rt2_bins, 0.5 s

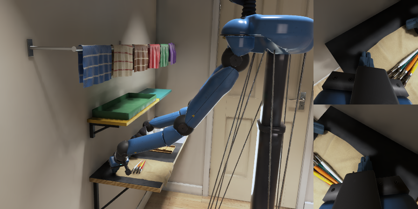R 666 -72 783, 46 44 -77, 69 -72 0, 2. L 668 131 784, 44 -46 -77, -72 -70 0, 2. Base. Camera 106 1441 1468, 24 -95 -22, -97 -25 2

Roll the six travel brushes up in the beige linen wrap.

0 143 126 132 131 126 128 255 143 128 130 125 124 126 255 128 128 128
